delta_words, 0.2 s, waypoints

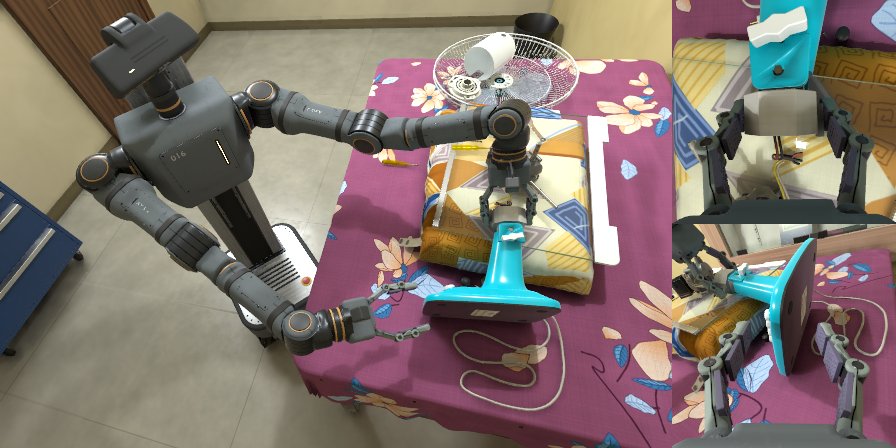R 66 684 270, 96 18 24, 18 27 -94, 70. L 298 698 474, 9 91 -41, -97 18 17, 74. Camera 828, -11 81 58, 99 13 0

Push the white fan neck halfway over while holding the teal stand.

R right 4 up 1 away 2 cw 1 L left 16 up 1 near 6 tipnear 1 cw 1 close 9
